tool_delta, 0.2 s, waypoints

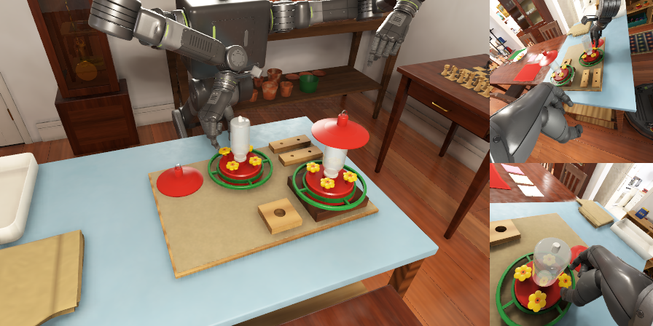R -54 507 757, 19 97 -15, -63 0 -77, 25, tips 15 19 124, 15 74 125, 6 43 74, -10 40 66, -21 40 59. L 393 353 977, -15 98 10, 55 0 83, 26, tips 15 -18 124, 15 -76 126, 6 -44 74, -10 -40 66, -21 -39 59. Base. Camera 1405, 1 61 79, 100 -1 0

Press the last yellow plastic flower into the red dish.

R503500502500500500494t500504500i500496500m500500499r500500500l500500499 L500500500500500500501t500500500i500500500m500500500r500500500l500500500 B500500500
